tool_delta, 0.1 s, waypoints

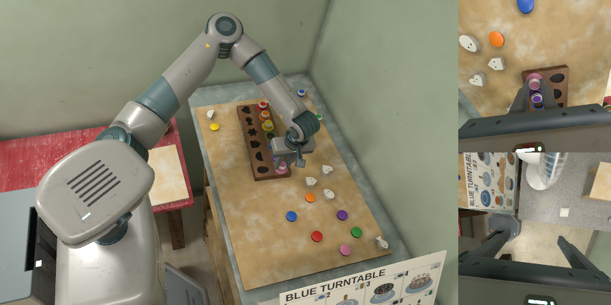R 218 548 -144, 0 100 0, 24 0 -97, 128. L 243 969 665, -3 98 17, -98 0 -17, 29. Base. Camera 1888, 5 81 59, 100 -6 0

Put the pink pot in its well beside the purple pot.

R500499500 L501500504500500501497 B500500500
